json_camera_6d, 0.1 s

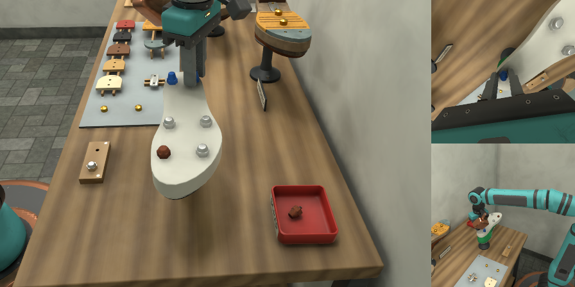R -36 -119 618, -1 76 65, -41 59 -69, 24. Camera 1263, 1 -75 -66
{"arm": {"position": [-0.036, -0.119, 0.618], "rotation": [0.912, 0.278, -0.302, -0.411, 0.592, -0.693], "gripper": 0.024}}

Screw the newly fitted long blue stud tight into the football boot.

{"arm": {"position": [-0.036, -0.119, 0.617], "rotation": [0.913, 0.276, -0.299, -0.407, 0.594, -0.694], "gripper": 0.000}}
